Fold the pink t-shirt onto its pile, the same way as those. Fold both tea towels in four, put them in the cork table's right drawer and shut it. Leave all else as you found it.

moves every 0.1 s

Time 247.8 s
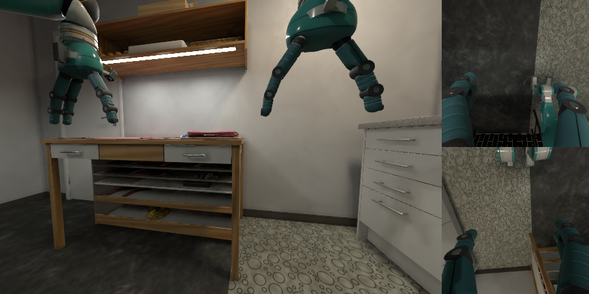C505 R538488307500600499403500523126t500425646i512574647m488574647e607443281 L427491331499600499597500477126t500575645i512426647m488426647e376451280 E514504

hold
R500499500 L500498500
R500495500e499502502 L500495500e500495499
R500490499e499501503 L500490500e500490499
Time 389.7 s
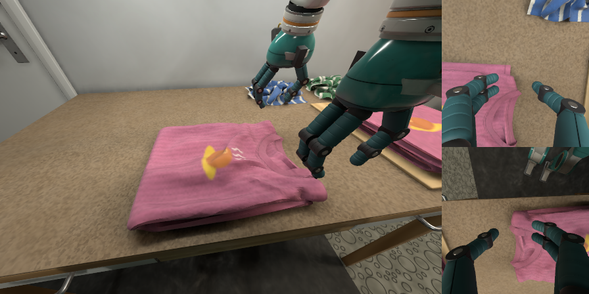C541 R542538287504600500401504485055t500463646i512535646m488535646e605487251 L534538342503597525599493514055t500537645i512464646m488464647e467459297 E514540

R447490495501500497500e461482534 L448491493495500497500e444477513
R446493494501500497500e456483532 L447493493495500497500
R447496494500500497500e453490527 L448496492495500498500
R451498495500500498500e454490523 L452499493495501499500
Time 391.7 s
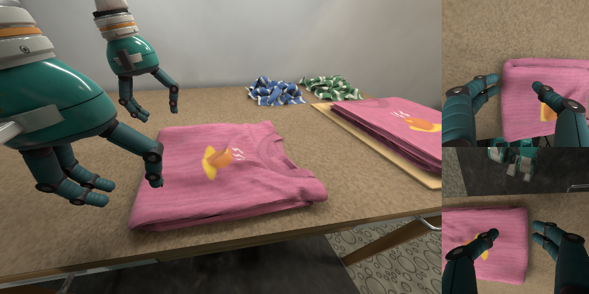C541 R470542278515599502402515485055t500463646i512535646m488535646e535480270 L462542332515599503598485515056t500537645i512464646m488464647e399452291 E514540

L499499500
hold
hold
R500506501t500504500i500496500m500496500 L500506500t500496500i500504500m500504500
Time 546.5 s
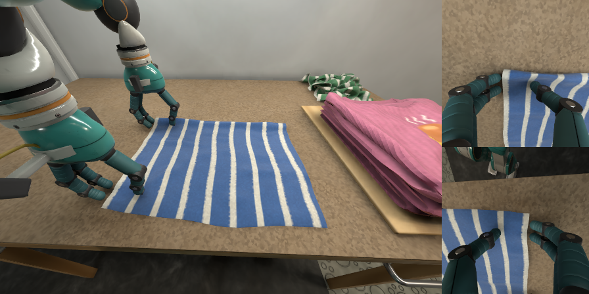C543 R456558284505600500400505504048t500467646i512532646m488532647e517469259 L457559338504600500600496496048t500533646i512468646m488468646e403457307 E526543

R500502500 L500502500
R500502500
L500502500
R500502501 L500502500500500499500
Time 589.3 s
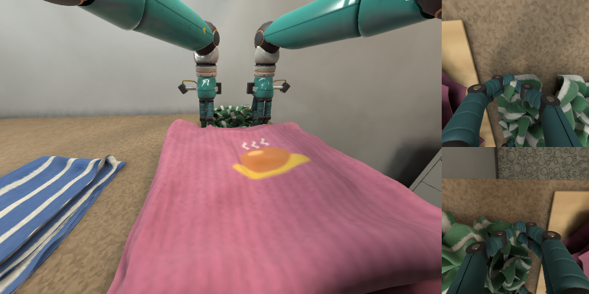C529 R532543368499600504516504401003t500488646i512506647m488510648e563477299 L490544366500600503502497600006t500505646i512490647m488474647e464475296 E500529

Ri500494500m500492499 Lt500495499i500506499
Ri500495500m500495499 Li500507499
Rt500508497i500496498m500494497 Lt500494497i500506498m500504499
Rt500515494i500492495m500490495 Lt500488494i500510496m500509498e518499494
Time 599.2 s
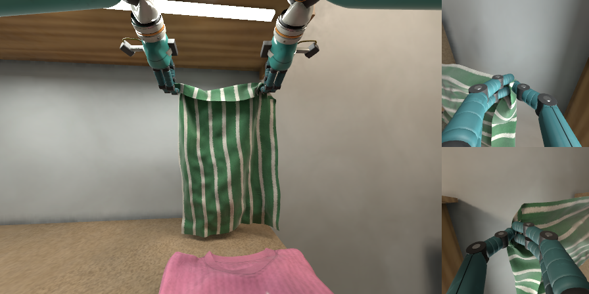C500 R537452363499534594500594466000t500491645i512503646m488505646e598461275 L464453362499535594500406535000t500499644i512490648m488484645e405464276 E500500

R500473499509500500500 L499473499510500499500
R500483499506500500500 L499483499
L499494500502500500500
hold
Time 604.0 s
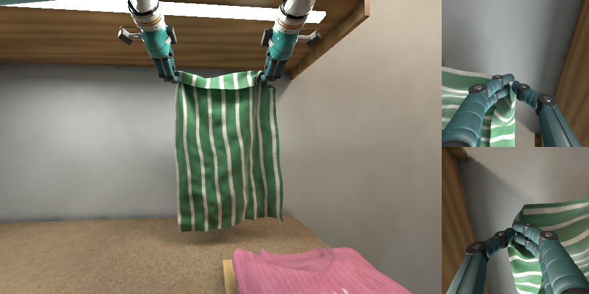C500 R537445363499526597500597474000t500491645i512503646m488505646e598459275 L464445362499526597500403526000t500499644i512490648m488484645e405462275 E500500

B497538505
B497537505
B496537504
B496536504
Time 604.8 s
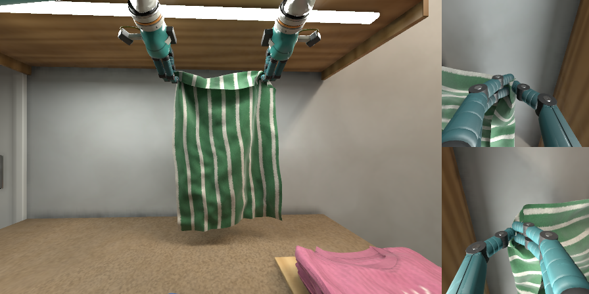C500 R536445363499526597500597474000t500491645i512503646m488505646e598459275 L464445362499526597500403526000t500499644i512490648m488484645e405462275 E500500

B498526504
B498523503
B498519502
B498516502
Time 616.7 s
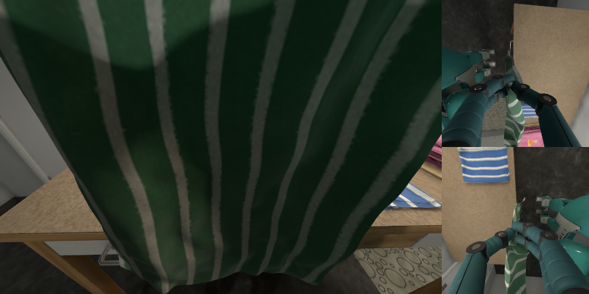C532 R538468278500599511500511401000t500491645i512502646m488505646e609423254 L465463277500599511500489599000t500499644i512490648m488484645e395420252 E500531

hold
hold
hold
hold
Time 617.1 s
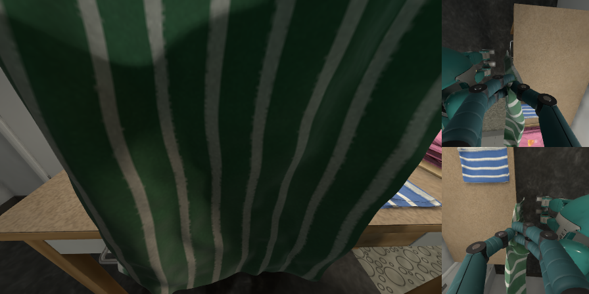C532 R538468278500599511500511401000t500491645i512502646m488505646e609423254 L465462277500599511500489599000t500499644i512490648m488484645e395420252 E500532

hold
hold
hold
hold
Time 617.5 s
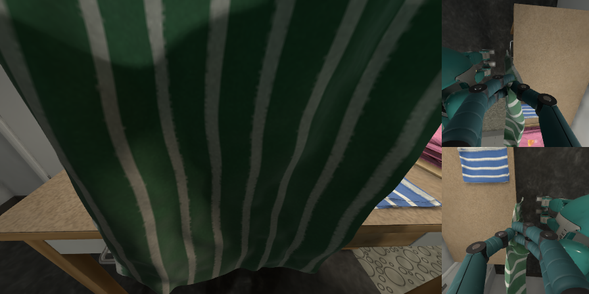C532 R538468278500599511500511401000t500491645i512502646m488505646e609423254 L465462277500599511500489599000t500499644i512490648m488484645e395420252 E500532

hold
hold
hold
hold
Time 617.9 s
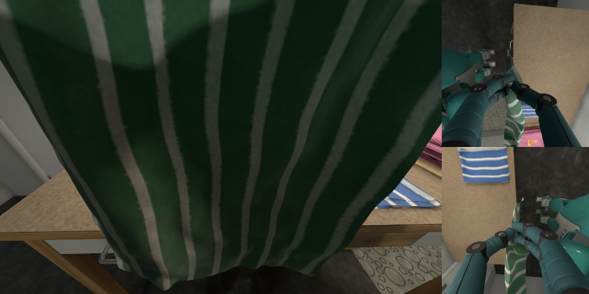C532 R538468278500599511500511401000t500491645i512502646m488505646e609423254 L465462277500599511500489599000t500499644i512490648m488484645e395420252 E500532

hold
hold
hold
hold
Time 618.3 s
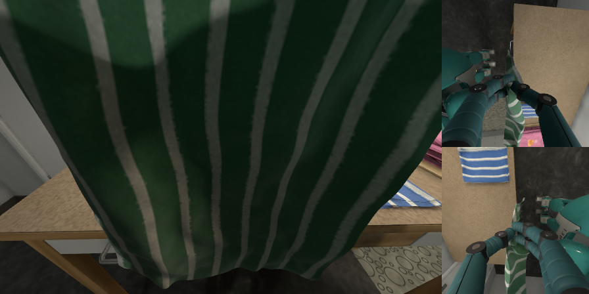C532 R538468278500599511500511401000t500491645i512502646m488505646e609423254 L465462277500599511500489599000t500499644i512490648m488484645e395420252 E500532

hold
hold
hold
hold
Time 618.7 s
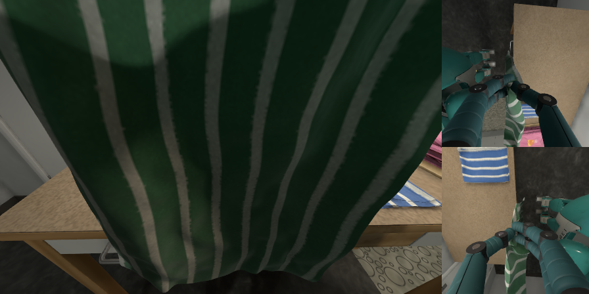C532 R538468278500599511500511401000t500491645i512502646m488505646e609423254 L465462277500599511500489599000t500499644i512490648m488484645e395420252 E500532

hold
hold
hold
hold
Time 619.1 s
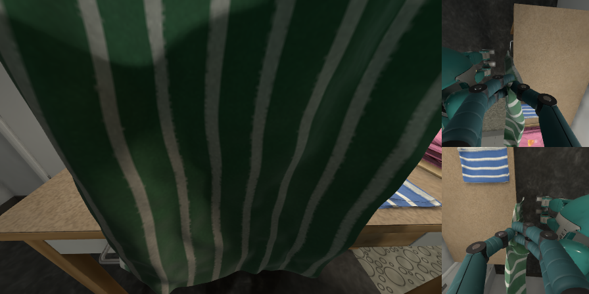C532 R538468278500599511500511401000t500491645i512502646m488505646e609423254 L465463277500599511500489599000t500499644i512490648m488484645e395420252 E500532

hold
R501501512502501500500 L500501513501500500500
R501501524503501500500 L501502525503500500500
R501503529504500500500 L501503530504500500500
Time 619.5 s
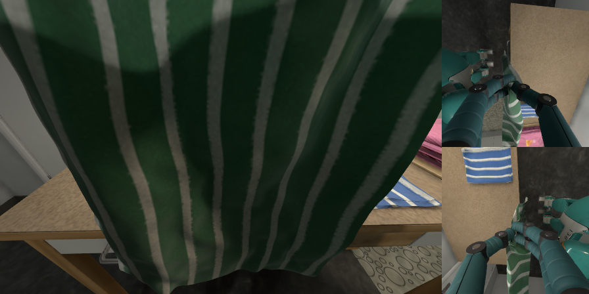C532 R538468283500599513499513401000t500491645i512502646m488505646e609424256 L465463283500599513500487599000t500499644i512490648m488484645e395421254 E500532

R500503528505500499500 L501503530505501500500
R500504527505500499500 L500504528505500500500
R501504526505500500500e497502504 L500504527505500500500
R501505526505500500500 L501505528505500500500
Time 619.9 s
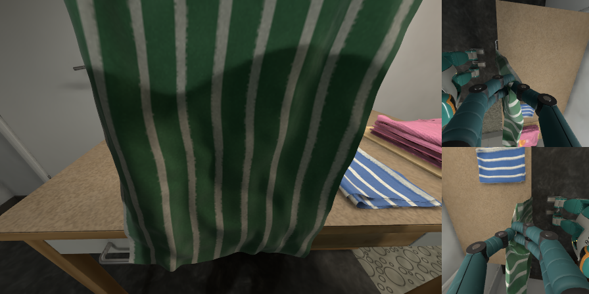C532 R538470295500598520500520402000t500491645i512502646m488505646e607426259 L465465296500598519500481598000t500499644i512490648m488484645e398423257 E500532

R501505527505500500500 L501506528505500499500e504502505
R500507527505500500500 L500506527505500499500
R500507526505500500500 L500506527505500500500
R500507525505500500500 L500508527505500500500
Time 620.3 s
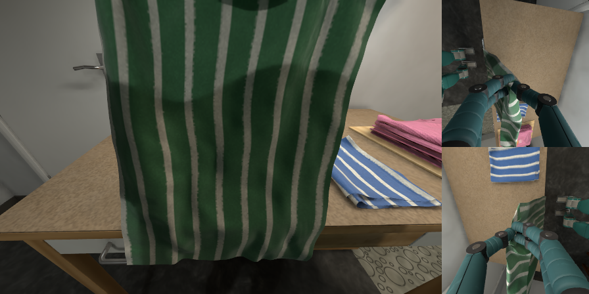C532 R538472307500596527500527404000t500491645i512502646m488505646e605428262 L465467308500596526500474596000t500499644i512490648m488484645e399424260 E500532

R501509525506500500500 L500510527505500500500
R501510526506500500500 L501511526506500500500
R500511526506500500500e497505505 L501511526506500500500
R500512525506500500500e496505505 L500512526506500500500
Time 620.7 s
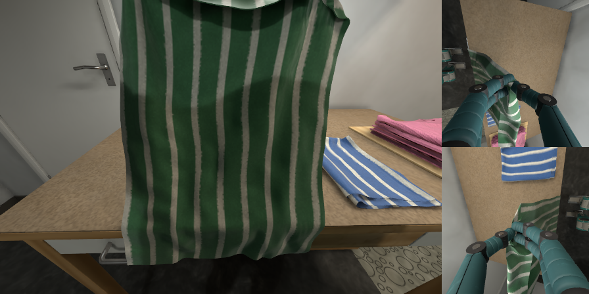C532 R538477319500594534500534406000t500491645i512502646m488505646e604431265 L465472320500594534500466594000t500499644i512490648m488484645e401428264 E500532

R500512524506500500500e497506506 L500513526506500500500
R501513524505500500500 L500514525505500500500
R500513524505500500500 L500514525505500500500
R500511524506500500500 L501511525506500500500
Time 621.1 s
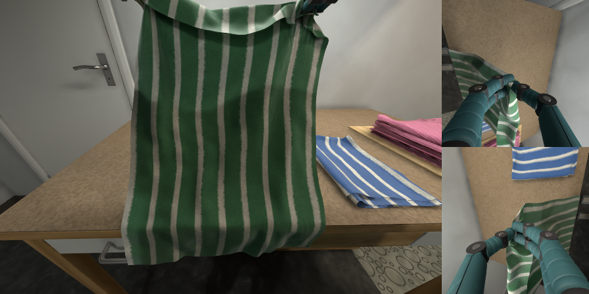C532 R538482330500591542500542409000t500491645i512502646m488505646e602434268 L465477332500591541500459591000t500499644i512490648m488484645e403431267 E500532

R500514523506500500500 L500514524506500500500
R500515523505500500500 L500516524506500500500
R500515522505500500500 L500516524505500499500
R501516523506500500500 L500516524505500499500
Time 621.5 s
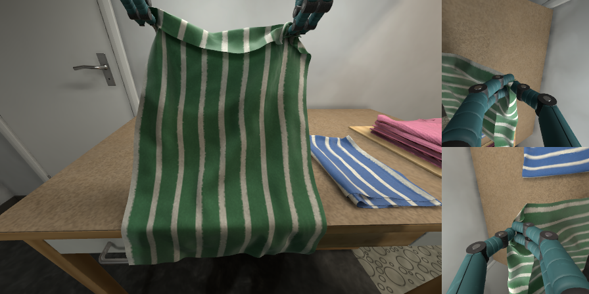C532 R538488340501587549500549413000t500491645i512502646m488505646e600439271 L465484343500588548500452588000t500499644i512490648m488484645e405436271 E500532

R500516523506500500500 L500516524506500500500e506508506
R500515522505500500500 L501516524506500500500
R501515522505500500500 L500515524506500500500
R500517523505500500500 L500518523505500500500
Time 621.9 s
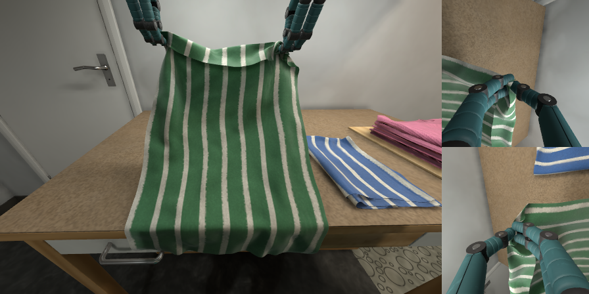C532 R539496350501583555500555417000t500491645i512502646m488505646e598444274 L465492354500583555500445583000t500499644i512490648m488483645e408441274 E500532

R500516523506500500500 L500516524505500500500
R500515523506500500500 L501516524505500500500
R501516523506500500500 L500516523506500500500
R500515523506500500500 L500516523506500500500
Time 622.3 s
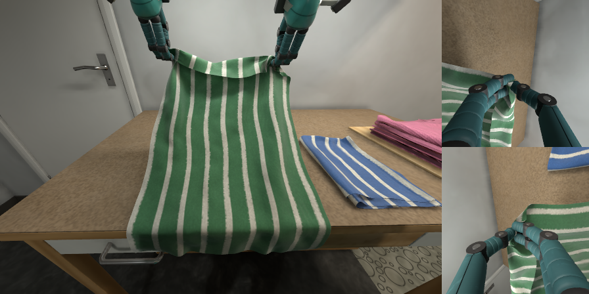C532 R539502361501578562500562422000t500491645i512503646m488505646e595450277 L465499364500579562500438579000t500499644i512490648m488483645e411446277 E500532

R500515521505500500500 L500516522505500500500
R500509513 L500510513503500500500
hold
hold
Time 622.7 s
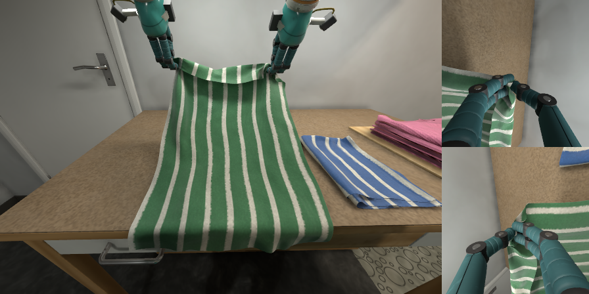C532 R539507367501576565500565424000t500491645i512503646m488505646e593453279 L465503370500576565500435576000t500499644i512490648m488483645e413450279 E500532

hold
hold
L500501501
R500501500
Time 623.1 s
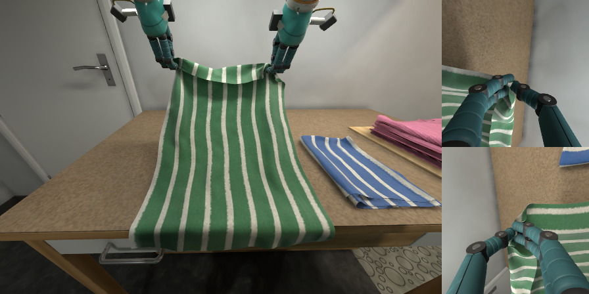C532 R539507367501576565500565424000t500491645i512503646m488505646e593453279 L465503370500576565500435576000t500499644i512490648m488483645e413450279 E500532

Re501497499
R500500499
hold
hold
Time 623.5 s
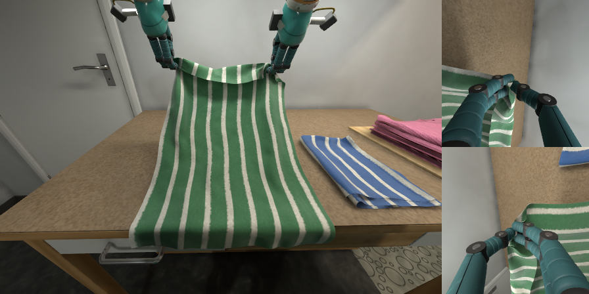C532 R539506367501576565500565424000t500491645i512503646m488505646e593452279 L465503370500576565500435576000t500499644i512490648m488483645e413450279 E500532

hold
hold
hold
hold
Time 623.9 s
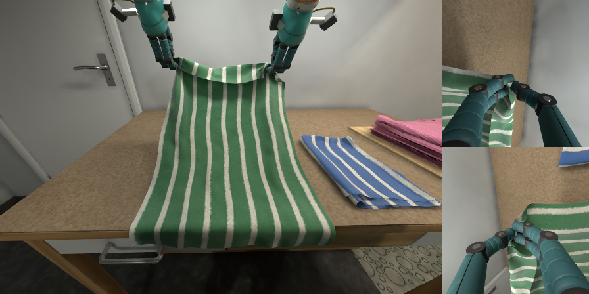C532 R539506367501576565500565424000t500491645i512503646m488505646e593452279 L465503370500576565500435576000t500499644i512490648m488483645e413450279 E500532

hold
hold
hold
hold
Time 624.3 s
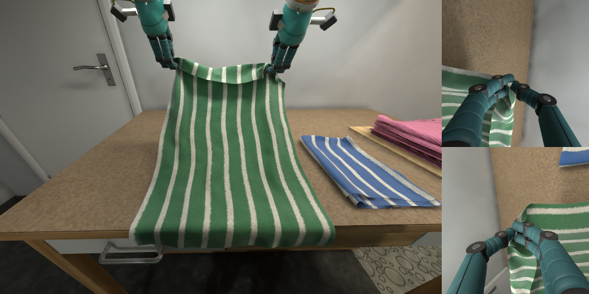C532 R539506367501576565500565424000t500491645i512503646m488505646e593452279 L465503370500576565500435576000t500499644i512490648m488483645e413450279 E500532

hold
hold
hold
hold
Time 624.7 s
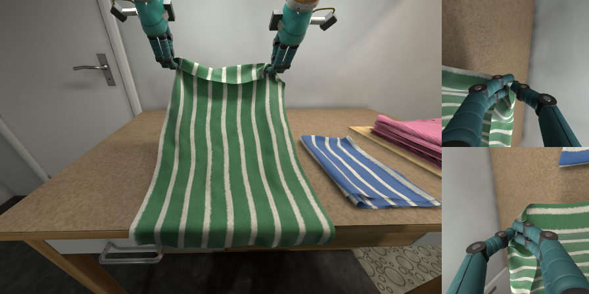C532 R539506367501576565500565424000t500491645i512503646m488505646e593452279 L465503370500576565500435576000t500499644i512490648m488483645e413450279 E500532

R500500501501500500500 L500500501
R500500508503500500500 L500500508502500499500
R500500516504500500500 L499499516504500499500
R499500520504500500500 L499499520505500500500
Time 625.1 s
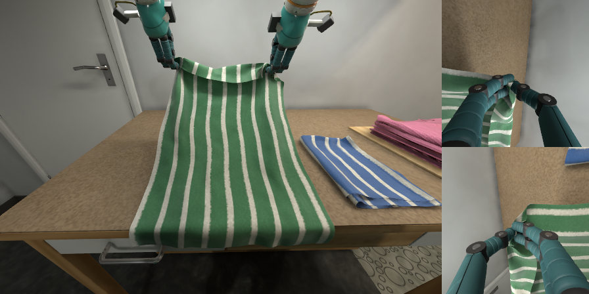C532 R539506370501573568500568427000t500491645i512503646m488505646e592454280 L465503374501574567500433574000t500499644i512490648m488483645e415451280 E500532

R499498520505500500500 L500500520505500500500
R499498519505499501500 L500500519505500500500
R500499519505499500500 L499499519506500500500
R500499519505500500500 L499498519506500500500
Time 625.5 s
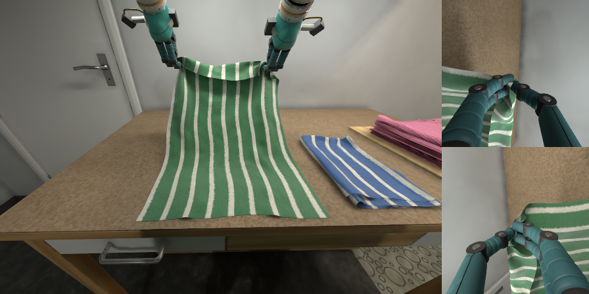C532 R538506379500568573500573432000t500491645i512503646m488505646e588456282 L465503383501568573500427568000t500499644i512490648m488483645e419454282 E500532

R500499518505500500500 L500499518505500500500e512503504
R500499511 L500500511
R500500504
hold
